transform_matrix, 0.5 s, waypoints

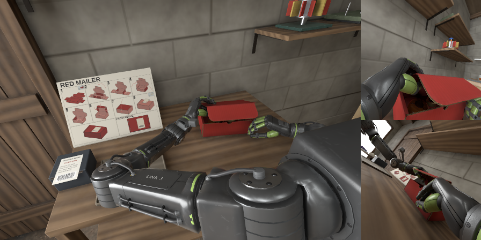R 417 -51 884, 47 63 -61, 37 49 79, 0, tips 15 39 125, 21 55 125, 4 54 126, -12 55 122, -28 57 109. L 541 70 975, 16 -94 -30, -74 9 -67, 6, tips 9 -44 120, 22 -60 124, 4 -68 127, -12 -74 121, -28 -54 108. Base. Camera -64 351 1379, 80 -17 -57, -26 -96 -8
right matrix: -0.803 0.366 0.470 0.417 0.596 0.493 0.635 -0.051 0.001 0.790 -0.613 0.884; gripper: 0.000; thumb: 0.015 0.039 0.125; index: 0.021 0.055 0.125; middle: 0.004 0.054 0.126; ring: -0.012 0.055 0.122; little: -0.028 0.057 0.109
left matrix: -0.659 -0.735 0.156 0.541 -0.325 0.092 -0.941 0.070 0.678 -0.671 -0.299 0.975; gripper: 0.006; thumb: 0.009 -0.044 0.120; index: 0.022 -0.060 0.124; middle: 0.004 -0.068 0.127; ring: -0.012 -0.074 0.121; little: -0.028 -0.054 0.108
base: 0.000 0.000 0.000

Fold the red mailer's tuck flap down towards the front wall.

right matrix: -0.918 0.240 0.317 0.404 0.398 0.553 0.732 -0.080 0.000 0.798 -0.603 0.900; thumb: 0.016 0.044 0.123; index: 0.021 0.053 0.125; middle: 0.004 0.053 0.125; ring: -0.013 0.053 0.122; little: -0.028 0.056 0.109
left matrix: -0.647 -0.748 0.150 0.542 -0.333 0.100 -0.937 0.069 0.686 -0.656 -0.314 0.975; gripper: 0.000; thumb: 0.010 -0.049 0.118; index: 0.021 -0.055 0.122; middle: 0.004 -0.059 0.124; ring: -0.012 -0.071 0.120; little: -0.022 -0.059 0.108
